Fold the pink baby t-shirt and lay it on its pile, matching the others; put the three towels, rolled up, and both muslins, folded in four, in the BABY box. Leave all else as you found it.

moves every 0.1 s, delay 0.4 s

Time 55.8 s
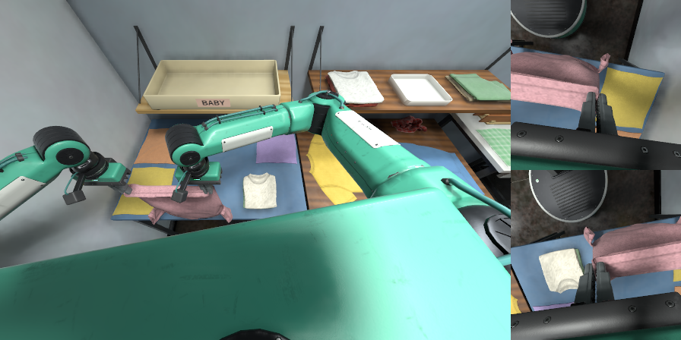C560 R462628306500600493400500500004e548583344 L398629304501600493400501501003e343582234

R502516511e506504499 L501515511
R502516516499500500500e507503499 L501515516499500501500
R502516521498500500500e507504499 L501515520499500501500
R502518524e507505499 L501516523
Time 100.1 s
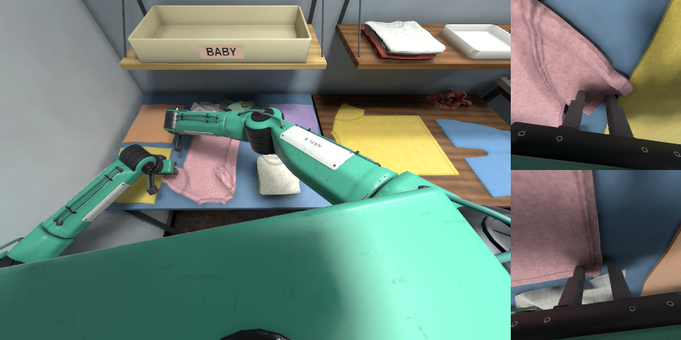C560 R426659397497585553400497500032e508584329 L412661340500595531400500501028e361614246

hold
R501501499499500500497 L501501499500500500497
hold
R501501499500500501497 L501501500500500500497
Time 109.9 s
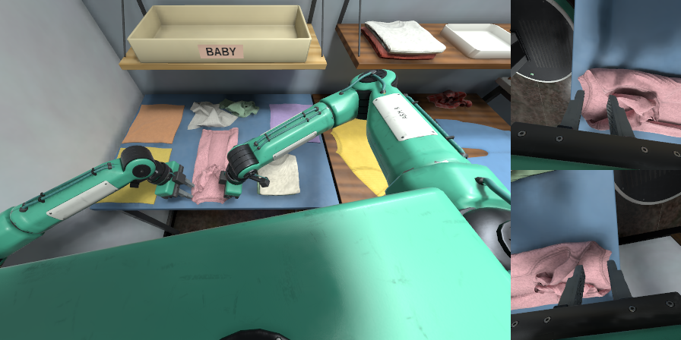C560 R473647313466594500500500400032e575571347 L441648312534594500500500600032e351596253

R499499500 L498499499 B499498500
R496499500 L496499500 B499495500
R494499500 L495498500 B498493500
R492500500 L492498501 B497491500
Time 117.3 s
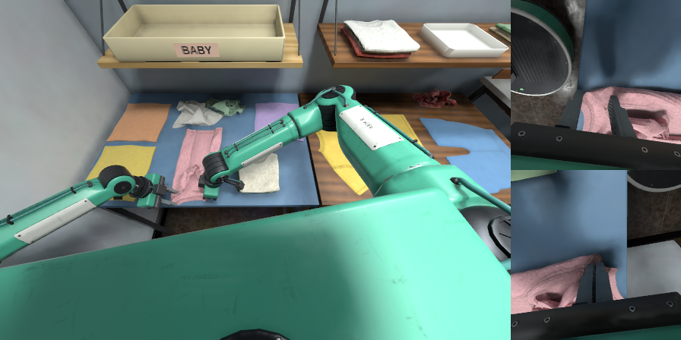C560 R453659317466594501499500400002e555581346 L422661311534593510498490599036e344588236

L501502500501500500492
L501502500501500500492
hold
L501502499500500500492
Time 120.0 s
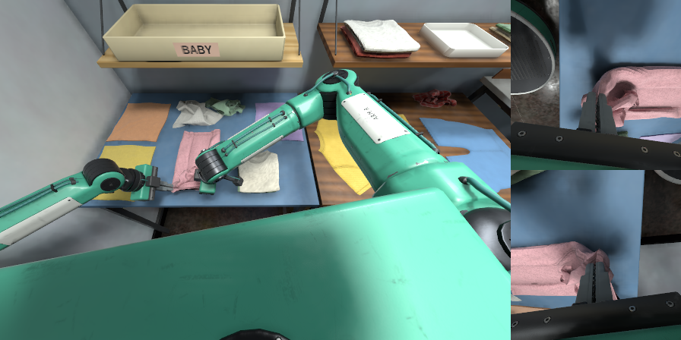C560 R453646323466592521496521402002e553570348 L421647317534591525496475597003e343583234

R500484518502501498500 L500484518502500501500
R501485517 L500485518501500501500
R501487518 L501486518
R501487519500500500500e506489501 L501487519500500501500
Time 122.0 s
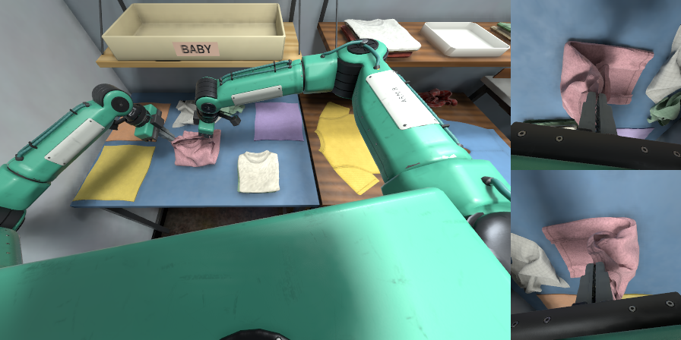C560 R452628367471594518497518402002e559557349 L420630361529594518498482598003e357590272

R500515520497500500500 L500516519498500500500
R500518519498500501500 L500517519497500501500
R501519519498500501500 L500519520497500501500
R501520519498499500500 L500520520498500500500
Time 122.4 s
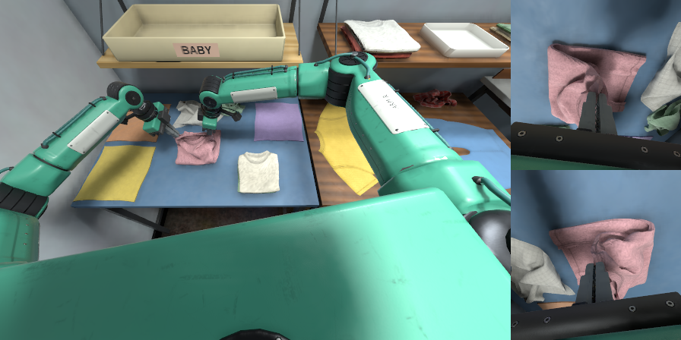C560 R452635376471595513498513401002e557563349 L420636371529595512499487599003e363592281

R500521519498499500500 L500521519498500500500
R500521517498500500500 L500520517498500501500
R501513510 L501512510
hold
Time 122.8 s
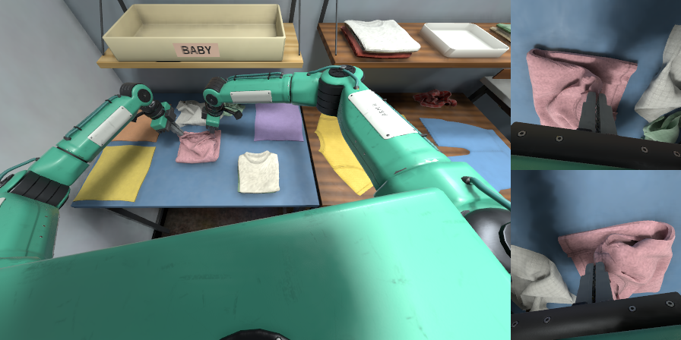C560 R452643385471595509498509400002e553570348 L420645380529595508499492600003e370594288

L501499499
hold
hold
R501500500499500500500
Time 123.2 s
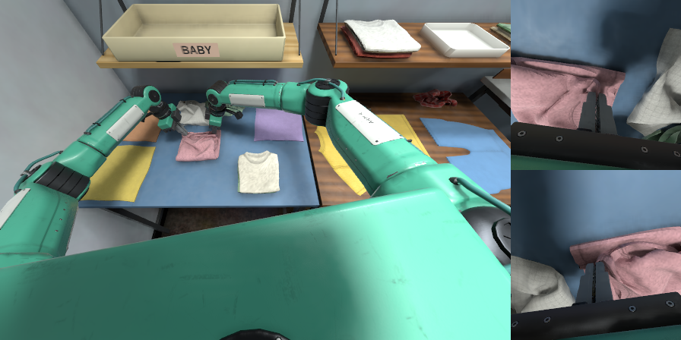C560 R452652392471596505499505400002e547576345 L420653387529596505499495600003e378596294

R502500501 L501499500
R505501503 L500501503
R508502505e499500500 L500502505
R509503506 L500503505
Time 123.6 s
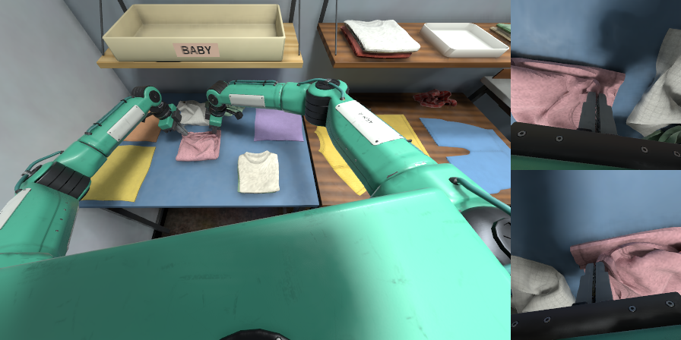C560 R452652393471595506499506400002e547576346 L420653387529596506499494600003e378596294

R507501504 L500502504
hold
R502499499
hold
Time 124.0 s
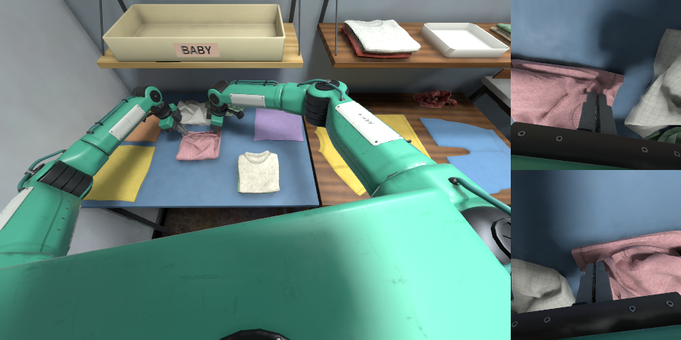C560 R453653394471596505499505400002e547576346 L420654389529596505499494600003e379596295

hold
hold
R501499500500500500522 L501500499500501500521
R501500500
R501500500501500500500 L501500500500500500500
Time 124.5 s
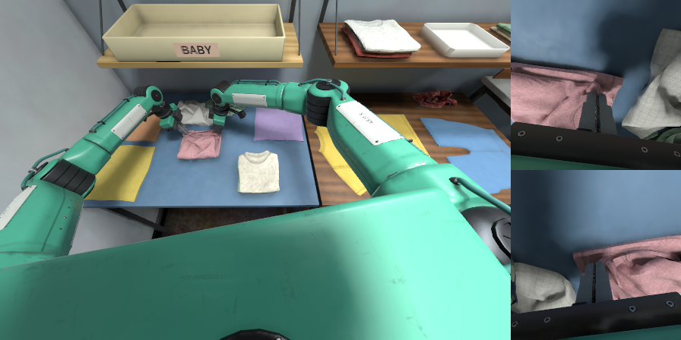C560 R455653395471595505499505400002e548576346 L419655390529596506499494600003e380596296

L501500501
R501499500501500500500 L501499501501500500500
R501500502501500500500 L501499502502500500500
R501500506503500500500 L501500506502499500500
R501500510504501500500 L501500511503499500500
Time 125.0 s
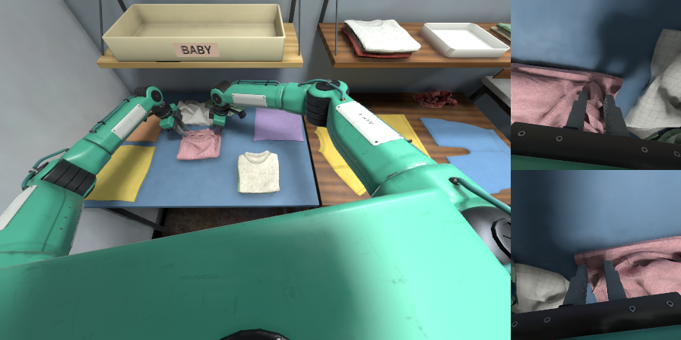C560 R455654396471596506499505400024e548576346 L419655390529595505500494600024e380596296

R501499515505501501500 L501499516504500500500
R502499518507501501500 L501499519505500500500
R502499516507501500500 L501498518506499501500
R503498513507501500500 L500497514506498501500
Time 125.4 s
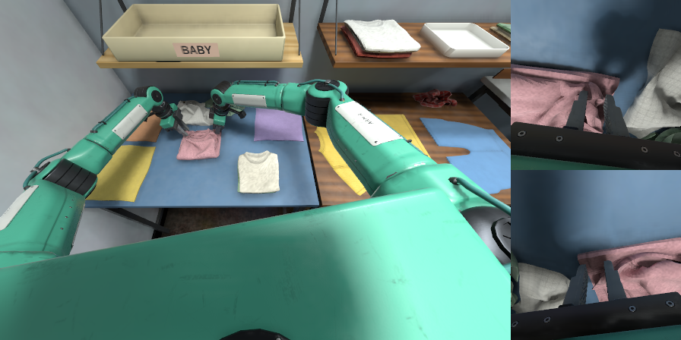C560 R455654397471595508499508400024e547576346 L419655392529595507499493600024e381596297

R505492507507503500500 L498491508506497500500
R508485503507504501500 L495485503506496499500e491496496
R510479501505506502500 L492479501504494499500
R512478500502507502500e515485504 L490478500503493498500
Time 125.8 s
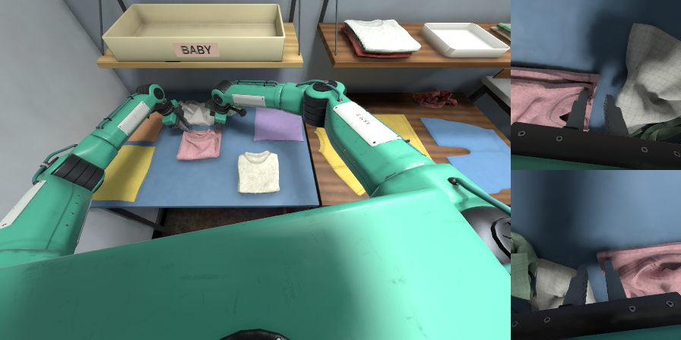C560 R455654404471594517497517401024e546577345 L419656399529595514499486599024e385596300

R512483498500507502500 L491482498501493498500
R512487497498508502500 L491487496498492498500
R512489494497508502500 L493488495497492498500
R512489493497509501500 L492489492497491499500
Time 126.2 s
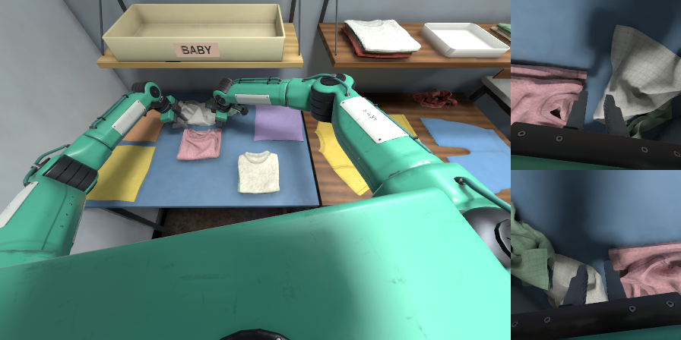C560 R458649407471592527491526404024e551572347 L417650402529593523492478597024e381594298

R511490490497510501500 L492490489497490499500
R511490487496510501500 L492490488497490499500
R511491485496511502500 L492491486496489499500
R512492484496512501500 L492492483496488499500
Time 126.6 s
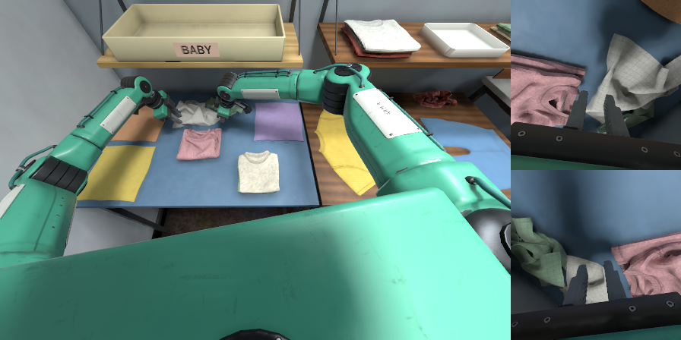C560 R463643406472591529479523405024e558567348 L413644401529592525480480596024e377592296

R512493481495513501500e510494500 L492493481496487499500
R512493479494514501500e510493500 L491493479495486499500
R512495477494514501500e509495500 L492494477495486499500
R513496475493515500500 L492496475495485500500
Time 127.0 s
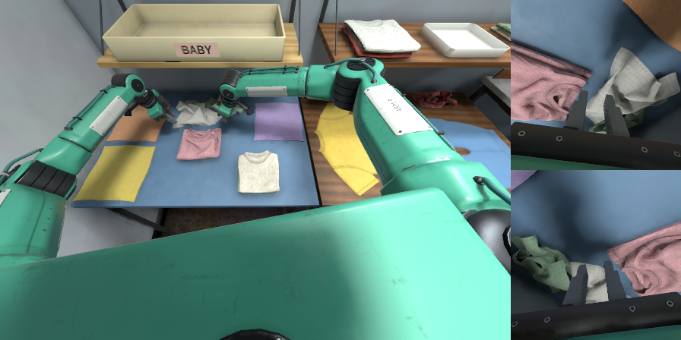C560 R467639401474592528463518409024e564565349 L409640396526593525465485592024e373592292

R513496473493516500500 L492497473494484500500
R513498474493516500500 L493497474494484500500
R508499483496510500500 L496498483496490500500
R503499494498503500500
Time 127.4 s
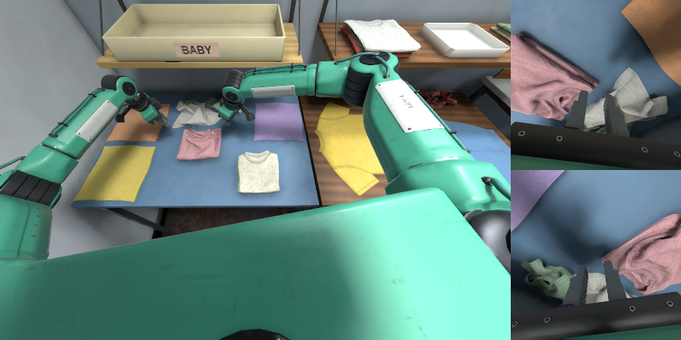C560 R472636392478594526445510417024e570561349 L405638388522595524446492584024e366591285

hold
hold
hold
Le501497502
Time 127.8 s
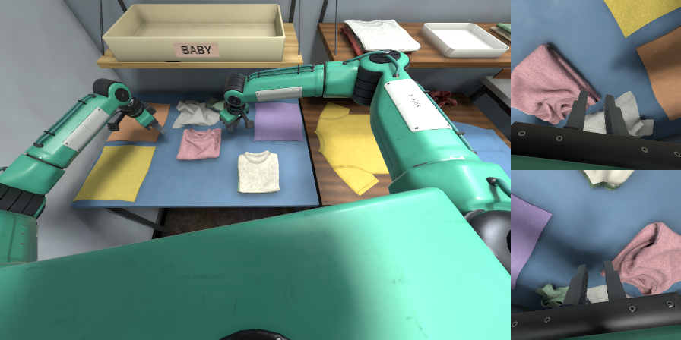C560 R476636383483596522429503430024e574561349 L401637378517596521429497571024e361591279

R501500499 L501499499
Re497498500 Le502496501
Re496496500 Le503495501
Re496495500 Le503493501
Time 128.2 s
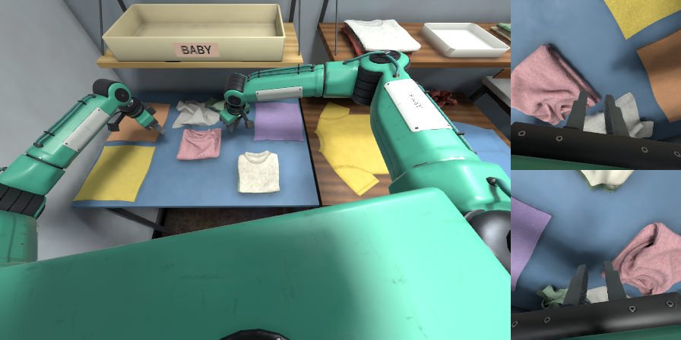C560 R476636383483596521429502430024e574561348 L401637378517596520429498571024e362591279

Re496496500 L501500499e504492501
Re496495499 Le504491501
Re495494499 Le504490501
Re495494499 Le505490501
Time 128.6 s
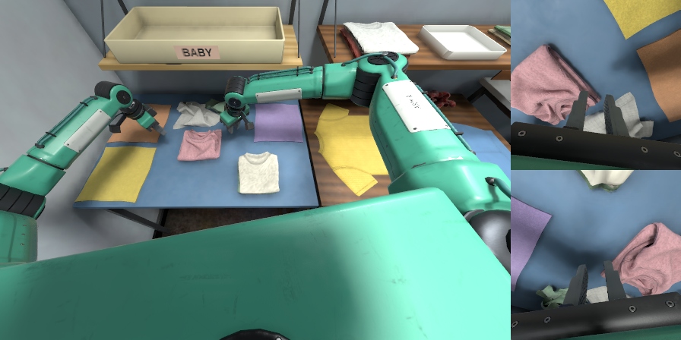C560 R476638383483596521429502430024e573562348 L401640378517596520429498571024e362592279

Re495493499 Le505489501
Re495494499 Le505489501
R501499499e495494498 Le505489501
Re495493498 Le506489501
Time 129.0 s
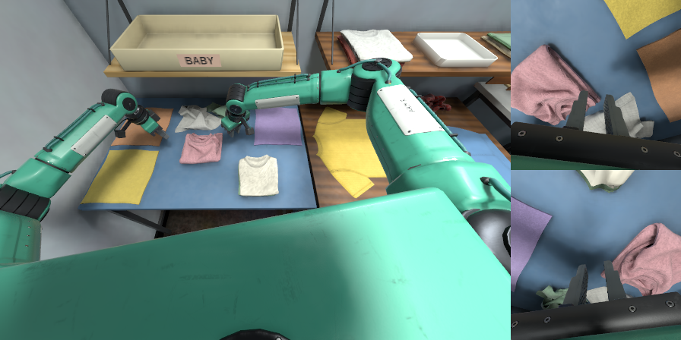C560 R476645383483596521429502430024e572565348 L402646378517596520430498571024e362594278

Re494493498 Le506488502
Re494493498 Le506488502
Re494493498 Le507489502
Re494493498 Le507488502
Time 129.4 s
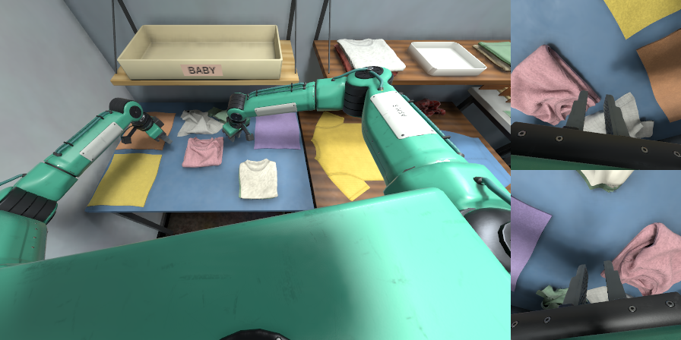C560 R476653383483596521429502430024e571570347 L401654378517596520429498571024e364597278

Re494493497 Le507488502
R501499498e494493497 Le507487503
Re494492497 Le508488503
Re494493497 L501498500e508489503
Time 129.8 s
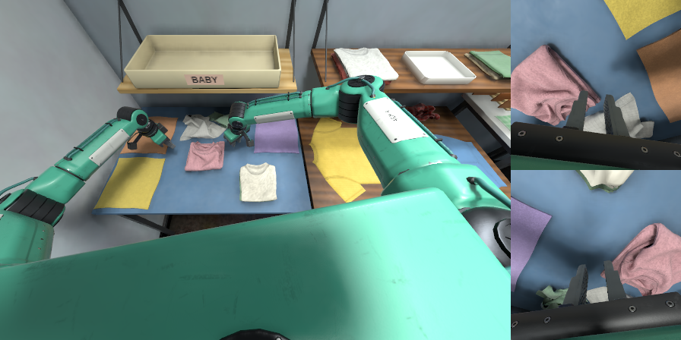C560 R476662383483596521429502430024e569575347 L402663378517596520429498571024e366600277

Re495495498 Le506491503
R501498499e496497498 Le505494503
Re497498499
L501498499
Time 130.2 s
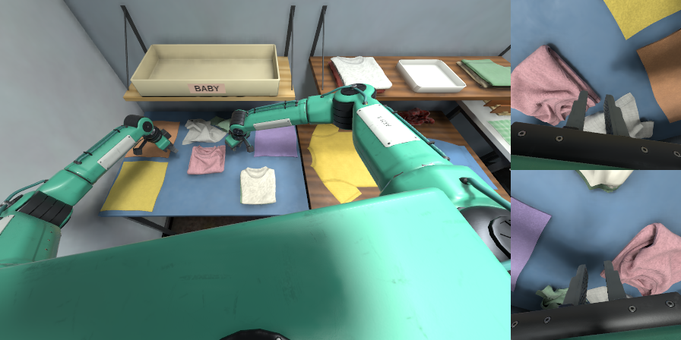C560 R476671383483596521429502430024e567580346 L402672378517596520429498571024e368604278

hold
hold
hold
R494499491505495500521 L507499491506505501521
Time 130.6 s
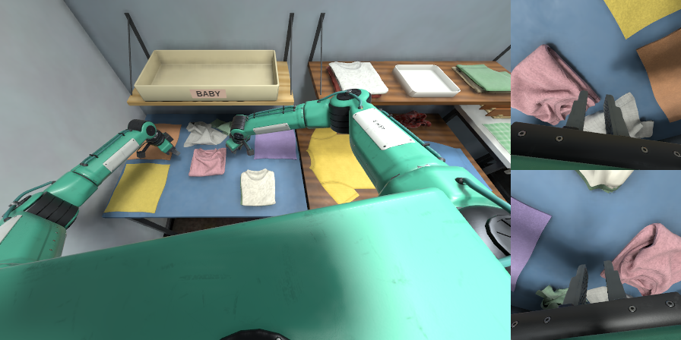C560 R476675383483596521429502430024e566582345 L402677378517596520429498571024e369605278

R487500483510489499500 L514500483511510501500
R484501480512487498500 L516501479512512502500
R485502481512488498500 L516501481512512502500
R485504482512489498500 L516503483512512502500
R486504484512489497500 L515504484511511503500
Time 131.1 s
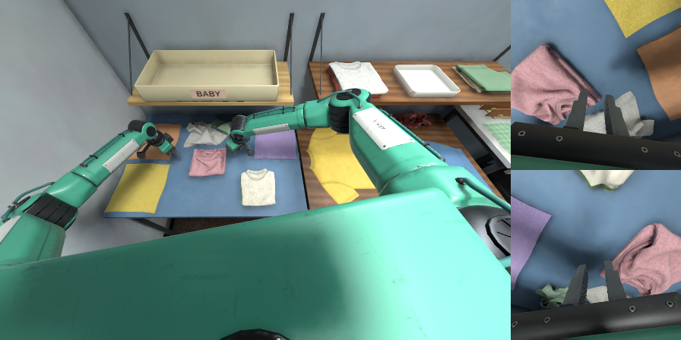C560 R475675381482596523431504428030e566582344 L403677377517596523432495573030e368606275

R486503484512489497500e482502498 L514504484511511504500
R487504484511489496500 L514503484512511504500
R486504484511489496500 L513504484512510504500
R487505485511490496500 L512506484511510505500
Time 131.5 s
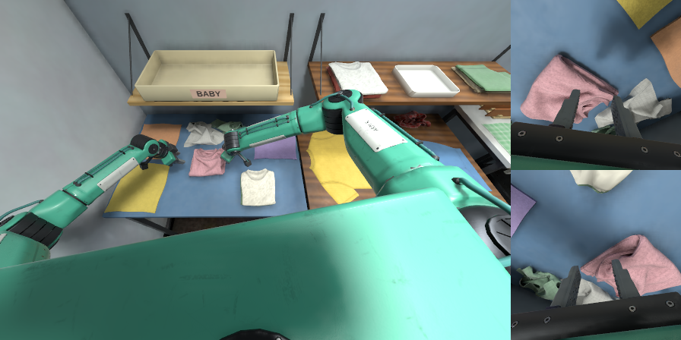C560 R468677374480591536446521419045e561583345 L409678369520591537446479582045e363607265

R488506486511490495500 L511506486511510505500
R488507487511491495500 L511506487511509505500
R488507487511491494500 L512507486511509506500
R488507487511491494500 L511508486510509506500
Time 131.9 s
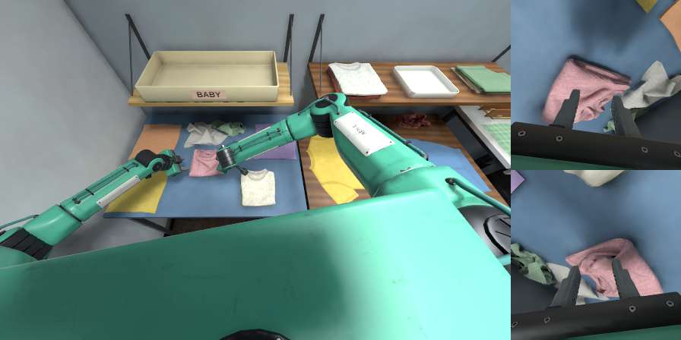C560 R462680367478585548461538416045e553586344 L415681362522584549461462584045e360609256

R488508487511491494500e474506492 L510509487510509506500
R490509488510492494500 L508509489510508506500
R494504493506495496500 L506505493506505504500
hold
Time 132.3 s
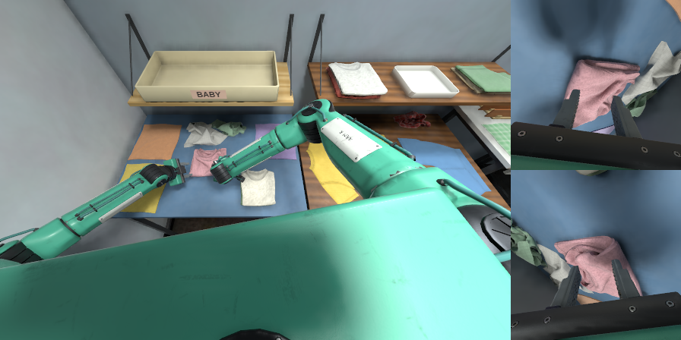C560 R456683361477578559477554419045e545589342 L420684356523577559477445581045e360612249

hold
hold
hold
R500499499
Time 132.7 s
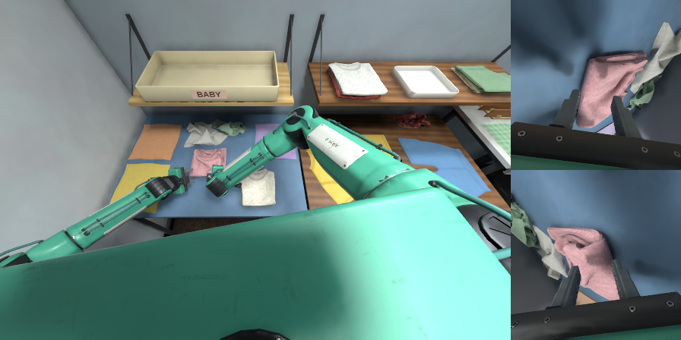C560 R451687357476571566491566426045e536592339 L423688352524571566491434575045e361615244

R500502503496500500510 L500501502496500500510
R500507510489499500500 L500506509489501501500
R499510514485498500500 L501509513486502501500
R499511513486498500500 L501510511486502500500
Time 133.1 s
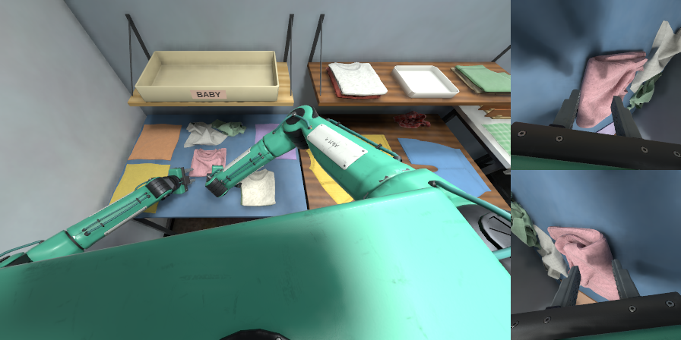C560 R451687357476571566491566426045e536592339 L423688352524571566491434575045e361615244

R499510509489499500500 L500510507488502500500
R500508505492499500500 L500508505492501501500
R501508503494499500500 L501508504494501501500
R501508503496499500500e496503498 L501509503496500500500
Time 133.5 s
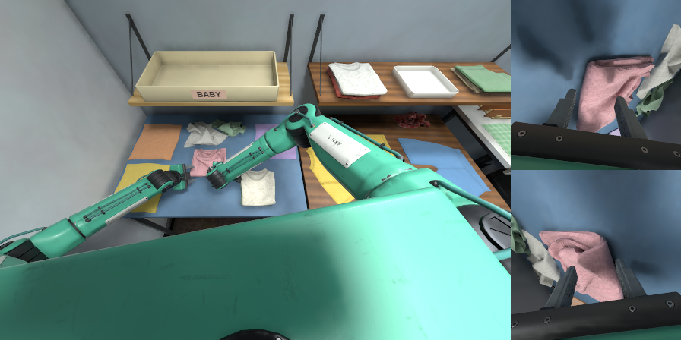C560 R451690361476580556492556417055e538591340 L423691356525579556493444582055e361612253

R501507502e496501498 L502506502498500500500
R501502500499500500500 L501502500
hold
R501499499
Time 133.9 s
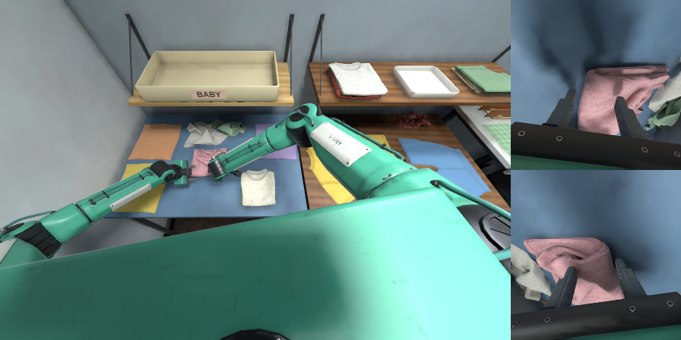C560 R450694364475586544494544410055e538591339 L422695358525586544495456590055e363610262

hold
hold
hold
R502499499 L501499499
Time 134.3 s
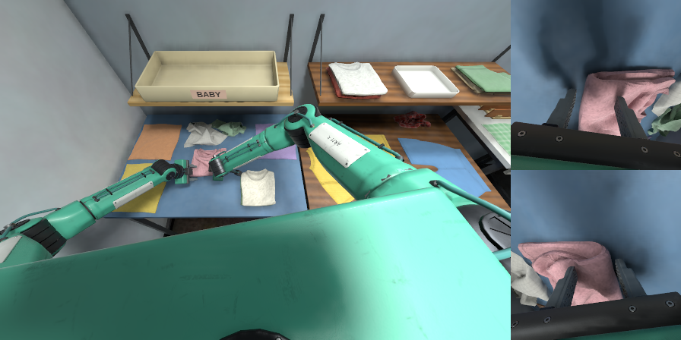C560 R450696365475587542494542409055e537591339 L423697359525587542495458590055e365610263

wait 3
R501500499500500500495 L501500499500500500495
hold
R501501498500500500495 L501500498500500500495
R501501498 L501500498
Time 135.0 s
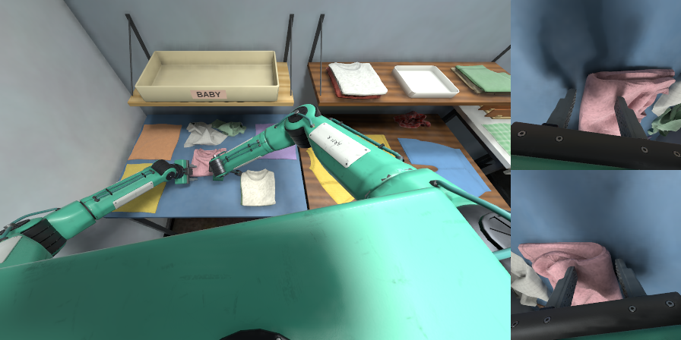C560 R450696365475587542494542409055e537591339 L422697359525587542495458590055e365611263

R501501498500500501495 L501501498500500500495
hold
R501501499500500500495 L501500499500500500495
R501502498 L501500498
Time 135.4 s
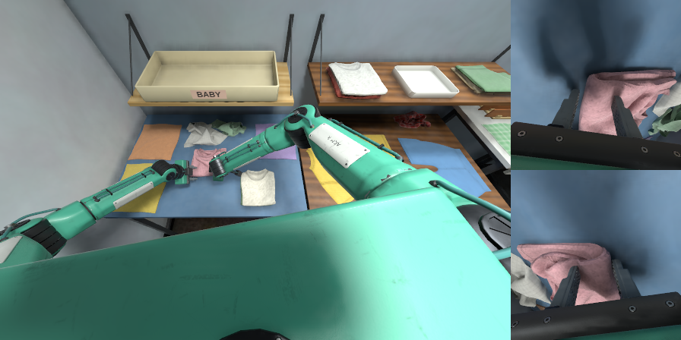C560 R450697365475587542495542409046e537591339 L422698359525587542494458591046e365611263

R501501498500500500495 L501501498500500500495
R501502498
R501501499500500500495 L501500499500500500495
hold
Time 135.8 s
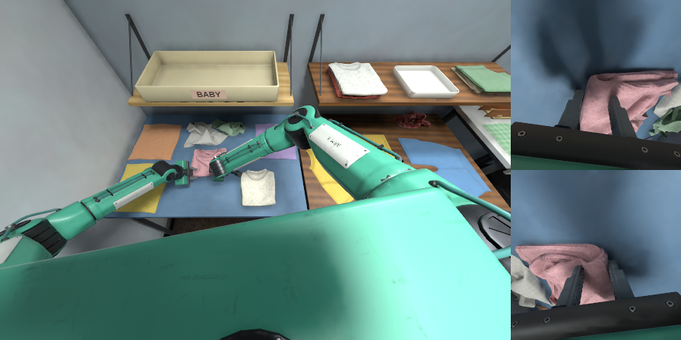C560 R450697364475587542494542409036e537592339 L422698358526587542494458591036e365611263

R501500500501500500495 L501499499500500501495
hold
R501499499500500500495 L501499499500500500495
hold
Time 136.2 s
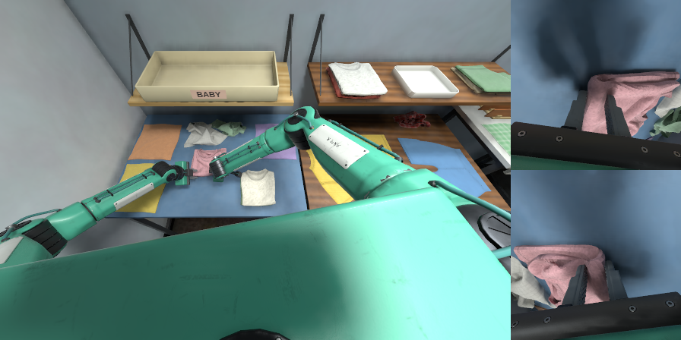C560 R450698364475588541494541409026e537592339 L422699358526587542494458591026e365611263

R501499499500500501495 L501499499500500500495
hold
R501499499500500500497 L501499500500500500496
hold
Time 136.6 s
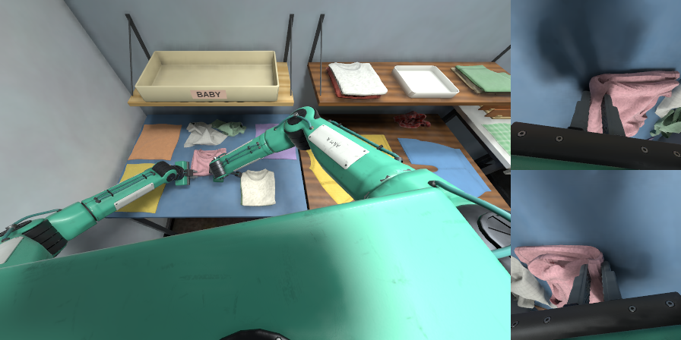C560 R450698364475587542495542409016e537592338 L423699358525587542495458591017e365611263

R501500500500500500497 L500499499500500500497
hold
R501500499 L501500499
hold
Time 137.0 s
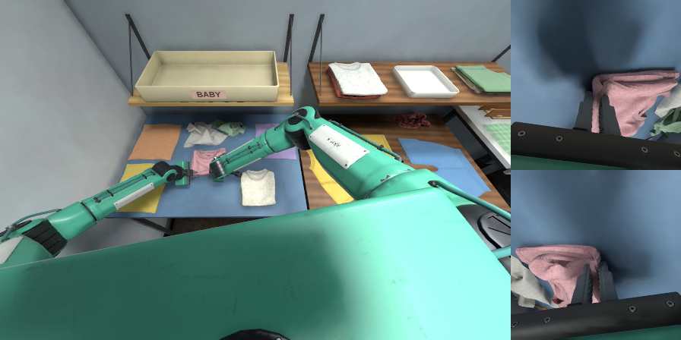C560 R450698364475587542494542409010e537592339 L422699358526587542494458591009e365611263

R501496499503500500497 L501496499502500501500
R501487498508501500500 L501487498508499500500
R501480496512502500500 L501479497513498500500
R502476496514502500500e497494502 L501476496514498500500
R502475497513502501500e497491503 L501475497513499500500
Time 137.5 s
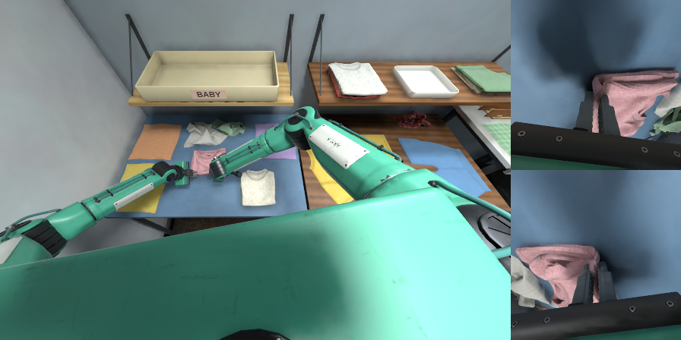C560 R450698364475587542494542409008e537592339 L422699358526587542494458590008e365611263

R502475497512501501500 L501476498512499499500
R502476497512501500500 L501476498512498499500
R502475497511502500500 L502474498511498500500
R503473496511502501500 L503473497511499500500
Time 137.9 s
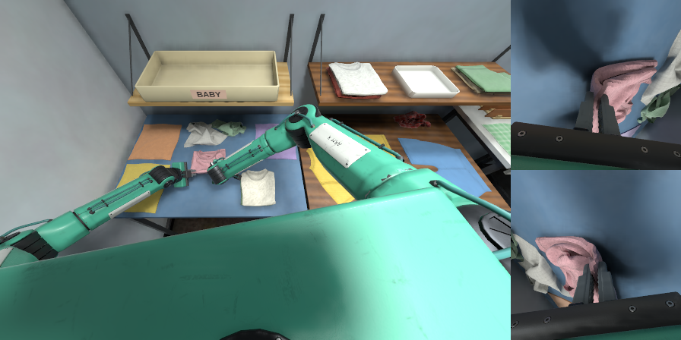C560 R451691363476580556493556417007e537591339 L422692357524579556493444583008e362612255

R504471496511501501500e495491502 L503472497511499500500
R504472496510501500500e496487503 L504471497510499500500
R504471496510501500500e497488503 L504471497509499500500
R505473496509501500500e497491502 L505473497509499499500
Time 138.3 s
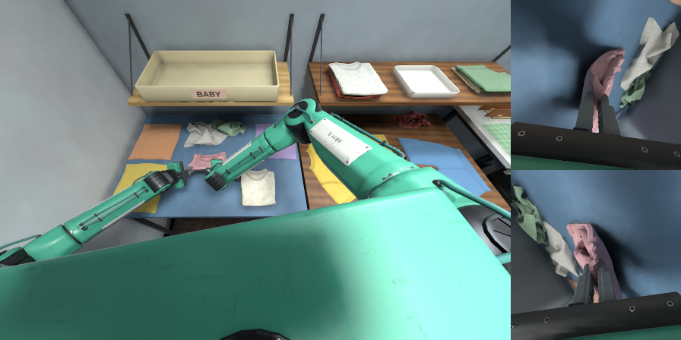C560 R451680362477569569490569428007e537587341 L423681357524568569490431572008e360613246

R506474497508501500500e498491502 L506475497509499499500
R506477497507501500500e498492502 L507477497507499500500
R507481497506501501500e499493502 L508481497506499500500
R508485497505501501500 L508485498505499500500
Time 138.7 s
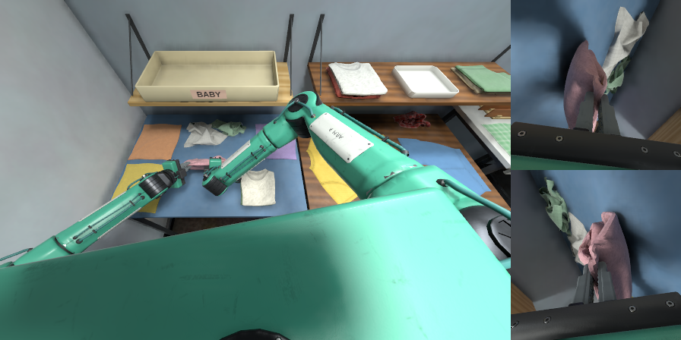C560 R452668360477557579489579439007e536582342 L424669356523558578489421561008e360615238

R510488497504501500500 L510488498504499500500
R513490497504501500500 L513489498504500500500
R517491497504500500500 L518490497504500500500
R521491498503500500500 L521491497503499500500
